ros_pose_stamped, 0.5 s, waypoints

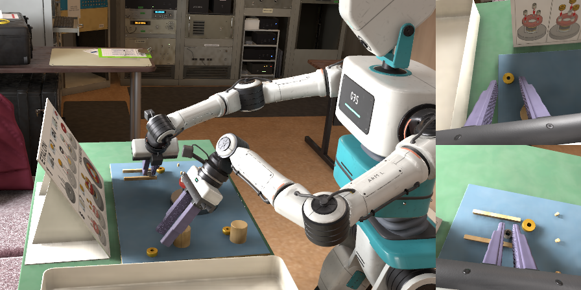R 633 -315 32, 9 -63 -77, -99 -14 0, 15. L 608 109 66, 58 11 -80, 18 -98 0, 43. Base. Camera 690 1236 766, -16 -91 -38, -99 14 7
right_pose: {position: {x: 0.6331, y: -0.3150, z: 0.0323}, orientation: {x: 0.711, y: -0.618, z: 0.253, w: 0.220}}
right_gripper: {position: 0.0149}
left_pose: {position: {x: 0.6084, y: 0.1095, z: 0.0662}, orientation: {x: -0.946, y: -0.085, z: -0.311, w: 0.028}}
left_gripper: {position: 0.0426}
base: {forward: 0.0000, left: 0.0000, turn_left: 0.000}

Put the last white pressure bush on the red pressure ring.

right_pose: {position: {x: 0.6154, y: -0.2946, z: 0.0723}, orientation: {x: 0.786, y: -0.522, z: 0.277, w: 0.183}}
right_gripper: {position: 0.0078}
left_pose: {position: {x: 0.6082, y: 0.1093, z: 0.0660}, orientation: {x: -0.946, y: -0.085, z: -0.311, w: 0.028}}
base: {forward: 0.0001, left: 0.0000, turn_left: 0.000}
